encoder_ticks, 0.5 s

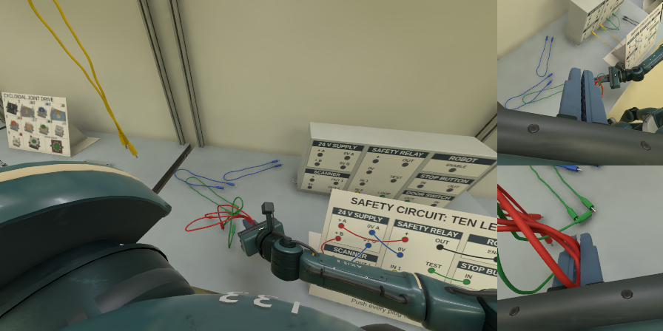R joints 64 -2 -108 95 7 -42 72, 344 243 93, 36 76 -54, 90 -44 -1, 4. L joints 66 113 -6 76 136 -112 -28, 196 522 634, 69 -44 -58, -54 -84 -1, 2. Torso joints 499. Base. Head 37 40. Camera 97 51 586, 61 46 -64, 61 -80 0
2778,2026,816,3132,2132,1574,2866,4,2803,3333,1984,2908,3595,779,1732,2,499,0,0,2048,2472,2504

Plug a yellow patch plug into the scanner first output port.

2778,2026,817,3132,2132,1575,2866,0,2803,3333,1985,2908,3595,779,1732,0,499,0,0,2048,2471,2504
